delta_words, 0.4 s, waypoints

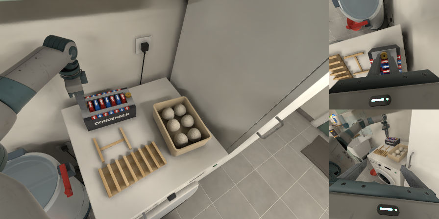R 570 359 143, -88 44 20, 36 34 87, 128. L -264 585 435, 0 100 0, -42 0 91, 24. Base. Camera 701, 11 79 60, 99 -14 0

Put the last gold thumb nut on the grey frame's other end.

R right 0 L down 1 cw 62 close 12 B500500500
